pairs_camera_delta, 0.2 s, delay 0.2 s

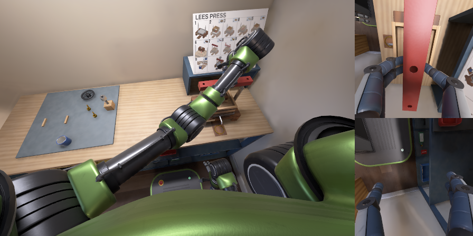R 196 355 744, -4 27 96, -15 -95 26, 126, tips 0 -75 146, 12 74 147, -12 74 147. L 251 -185 625, 0 51 86, -15 -85 50, 33, tips 0 25 144, 12 -25 146, -12 -25 146. Base. Head -9 60. Camera 1526, 0 -50 -87

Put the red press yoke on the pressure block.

R: position x=+0 y=+0 z=+0 rotation rx=+0.0 ry=+0.1 rz=+0.0 thumb thumb_x=+0 thumb_y=+0 thumb_z=+0 index index_x=+0 index_y=+0 index_z=+0 middle middle_x=+0 middle_y=+0 middle_z=+0 | L: position x=+0 y=+5 z=+8 grip=-15 thumb thumb_x=+0 thumb_y=-30 thumb_z=-13 index index_x=+0 index_y=+26 index_z=-10 middle middle_x=+0 middle_y=+27 middle_z=-11 | base forward=+0 left=+0 turn_left=+0.0
